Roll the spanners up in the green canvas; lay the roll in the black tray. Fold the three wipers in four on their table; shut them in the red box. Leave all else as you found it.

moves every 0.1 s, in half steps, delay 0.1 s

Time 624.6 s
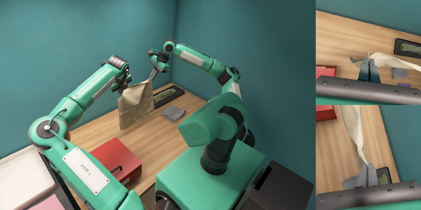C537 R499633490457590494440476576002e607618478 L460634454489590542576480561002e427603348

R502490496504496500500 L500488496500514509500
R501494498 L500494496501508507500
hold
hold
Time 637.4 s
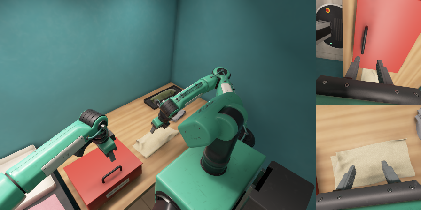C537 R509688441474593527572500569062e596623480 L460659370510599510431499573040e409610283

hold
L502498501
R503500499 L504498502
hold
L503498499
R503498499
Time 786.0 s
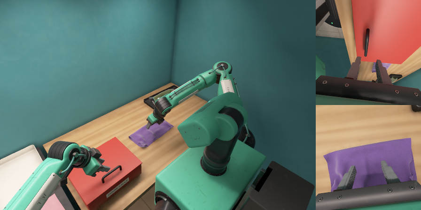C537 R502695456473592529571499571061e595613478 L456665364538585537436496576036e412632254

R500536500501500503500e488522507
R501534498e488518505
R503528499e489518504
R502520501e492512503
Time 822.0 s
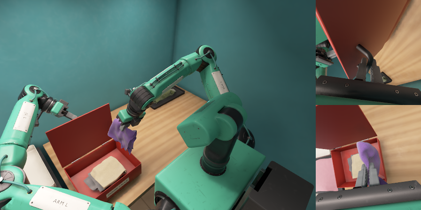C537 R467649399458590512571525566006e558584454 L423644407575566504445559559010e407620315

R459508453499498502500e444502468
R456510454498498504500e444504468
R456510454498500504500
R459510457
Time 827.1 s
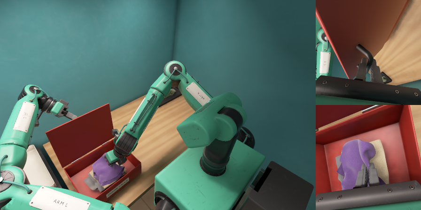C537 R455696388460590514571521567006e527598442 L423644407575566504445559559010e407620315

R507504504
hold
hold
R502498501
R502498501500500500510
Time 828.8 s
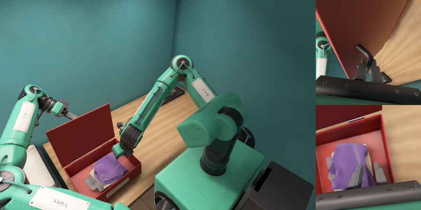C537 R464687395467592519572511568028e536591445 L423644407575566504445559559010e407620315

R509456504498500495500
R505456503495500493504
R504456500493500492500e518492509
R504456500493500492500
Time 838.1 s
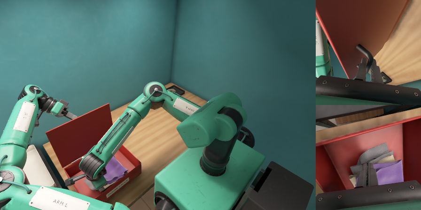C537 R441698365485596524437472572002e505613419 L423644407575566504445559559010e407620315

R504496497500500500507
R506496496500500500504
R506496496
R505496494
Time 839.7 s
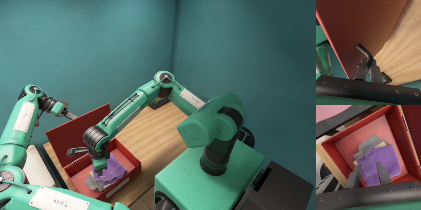C537 R446677370486599504459490591039e517606435 L423644407575566504445559559010e407620315

R509492518493512501500
R507494512494508499500
R505498507496504500500
hold
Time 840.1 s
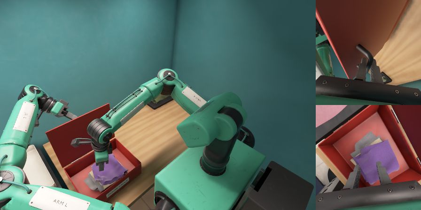C537 R447676373486599500466495594039e519607439 L423644407575566504445559559010e407620315

hold
hold
hold
R515490514499506502503e514490512
R530482530498512504507e531482527
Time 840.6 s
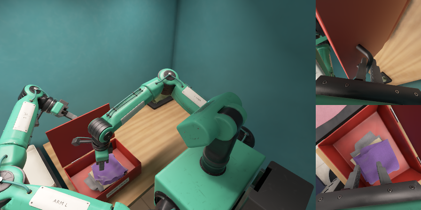C537 R448676373485599500467495594039e520606440 L423644407575566504445559559010e407620315

R547474550496520505500e550482547
R559470562496526505504e567482559
R562468568495528506500e576480562
R562470568493528505504e580484559
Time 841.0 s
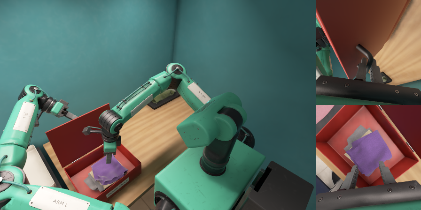C537 R458670385481598500483497598050e535601451 L423644407575566504445559559010e407620315

R562472568493528505500e584488555
R563474571494528504504e586492551
R563478571494524504500e587498549
R563480571496522503503e587502545
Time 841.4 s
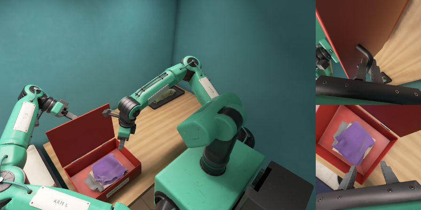C537 R471665399477597499504502600058e554598463 L423644407575566504445559559010e407620315

R563484571497520501500e588504539
R563484571497520501503
R563482571497518501500
R565484572496518500503
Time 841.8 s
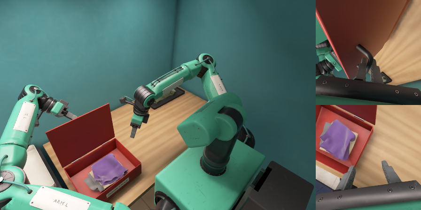C537 R484661414475597500519504598064e574600470 L423644407575566504445559559010e407620315

R565486572496518500500e595518524
R565486572497518501503e596518518
R565484572497518501500e594522513 L507500499
R566486575497520501504e593528510 L509500495
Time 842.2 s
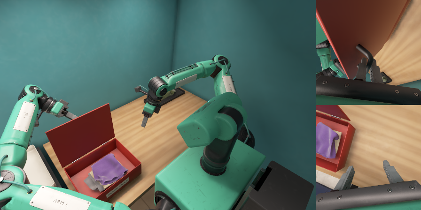C537 R498658430474597501531508595070e596604474 L423644407575566504445559559010e407620315

R564490574497520501500e589530506 L513498491
R565490572497518501503e585532499 L517498488
R565490572497518501500e584534497 L519498485
R564492574497518501500e579536494 L523498480
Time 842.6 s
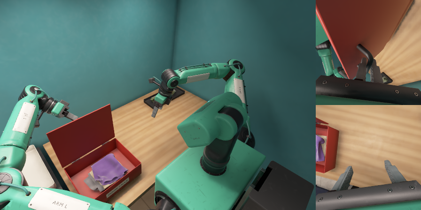C537 R512656446474596502544511589077e616611474 L425643405575566504445559559010e406620312

R557496566497516501500e566532492 L527498477
R550498558498514499503 L528498474501500503500
R539498544498512499500 L531500473
R528498529500508500500 L532500471502500501500
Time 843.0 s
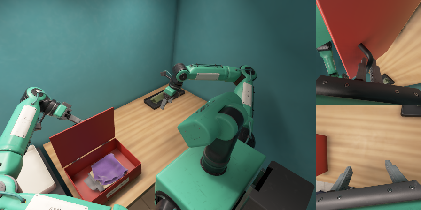C537 R523656459473596503554513583080e629617472 L430643400574567504444558559010e405620305

R515498514500504500500 L520500481
R505498504
hold
hold
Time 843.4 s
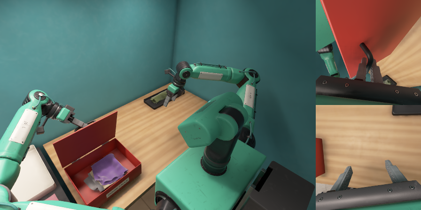C537 R526655462473596503556513582080e631619472 L433643396574567505444558559010e405620302

hold
hold
R502498496
R500500496
hold
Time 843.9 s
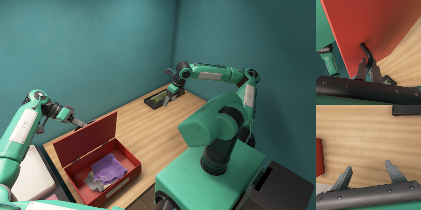C537 R525656462473596503556513582080e631618472 L433643397574567505444558559010e405620302

hold
hold
L519502485502500501500
L533506469503500504500e501496467
L539510461505500504500
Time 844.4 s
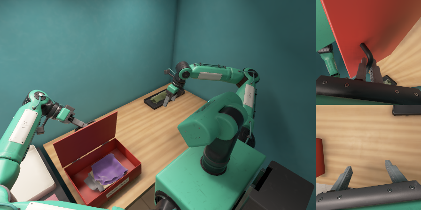C537 R525656462473596503556513582080e631619472 L435643394574567505444557560010e405620298

L539512461503500504500
L536516462505500504500
L536518464505500504500
L536524462506500505500
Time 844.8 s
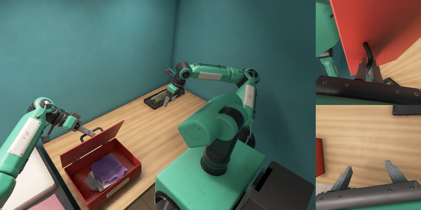C537 R525656462473596503556513582080e631619472 L443647386571570508441553562010e405622288

L536528462505500507500
L534530463507500508500
L532532467509500509500e505512458
L529536468511500510500e507510459
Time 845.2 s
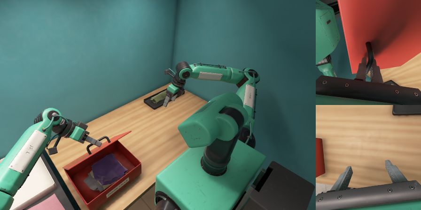C537 R525656462473596503556513582080e631619472 L450653378567573512439546564010e406625278

L528538471513500511500e507514459
L525540472512500512500e507516463
L521542475512500512500e508516466
L520542478514502513500
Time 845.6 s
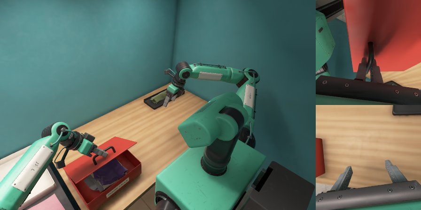C537 R525656462473596503556513582080e630619472 L456662372561577519435535568010e408628269

L516540481515500514500
L512540484513500515500
L512538486513500515500
L508536488514502513500
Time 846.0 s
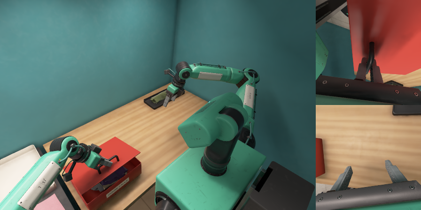C537 R525656462473596503556513582080e630619472 L460671369553580528432520571010e409632262

R501498498 L507532490512502512500
L504528491510500512500
L504526493511500510500
L503522495507500508500
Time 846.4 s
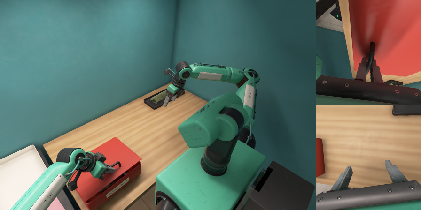C537 R525656462473596503556513582080e630619472 L461678367546582535431508572010e410634258

L501516494505500507500
L500510496505500504500
L500506496
hold
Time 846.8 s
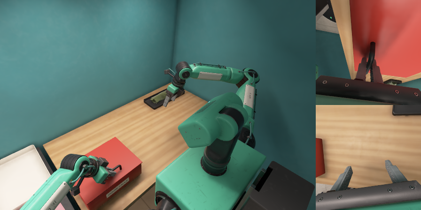C537 R525656462473596503556513582080e630619472 L462682367542582539431501572010e411636256

L499498497500500500500
hold
hold
L499498497500500500524
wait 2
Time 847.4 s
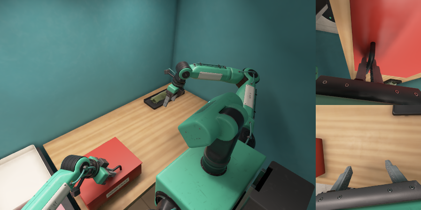C537 R525656462473596503556513582080e630619472 L462682367542582540431500572022e411636255

hold
L498492495
L494486490
L486476482500500500505
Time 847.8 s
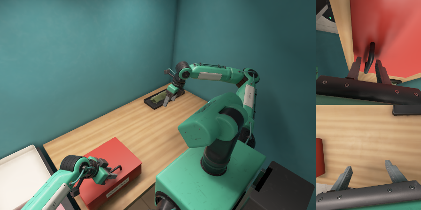C537 R525656462473596503556513582080e630619472 L461681366542582539431501572034e412636254

L482464478
L483456480501502503508
L489456486499504506500e505482494
L493456492496506509508
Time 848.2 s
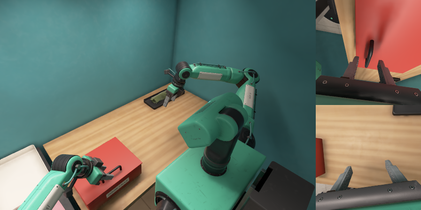C537 R525656461473596503556513582080e630619472 L457674362541582539432499573046e414635250

L495452496495508511500
L497452496495508511509
L495450496494508513500
L495450496494508513508
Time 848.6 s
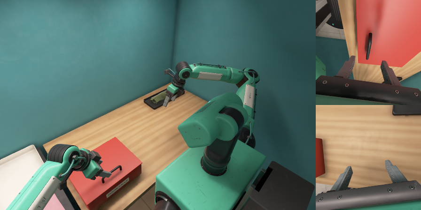C537 R525656462473596503556513582080e630619472 L456664361536587534436497577063e413630254

L496448498496510513500
L497450501497510512507
L497452501495508511500
L496460500496506509500
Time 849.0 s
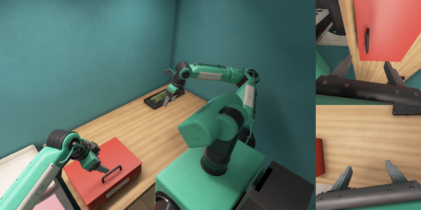C537 R525656462473596503556513582080e630619472 L454653361530591529442494581078e412624259

L498472499497504505500
L500482500498502504500
hold
L501498498500500500503
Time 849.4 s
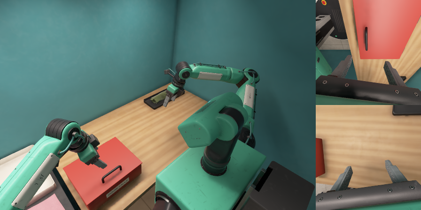C537 R525656462473596503556513582080e630619472 L454648362527593526444493583078e411622262

hold
hold
hold
L503498499
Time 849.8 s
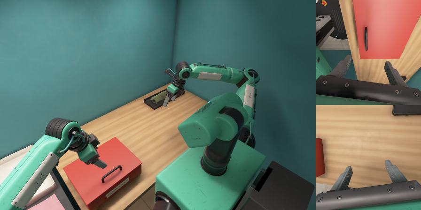C537 R525656462473596503556513582080e630619472 L454648362527593526444493583081e411622261

hold
hold
hold
hold
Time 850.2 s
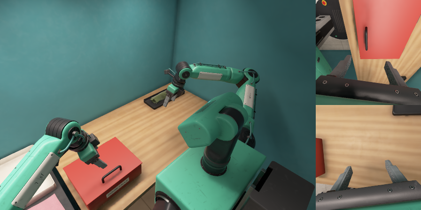C537 R525656462473596503556513582080e630619472 L454648362527593526444493583081e411622261

hold
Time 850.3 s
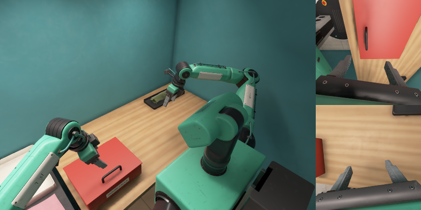C537 R525656462473596503556513582080e630619472 L454648362527593526444493583081e411622261

hold
hold
hold
hold
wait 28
done
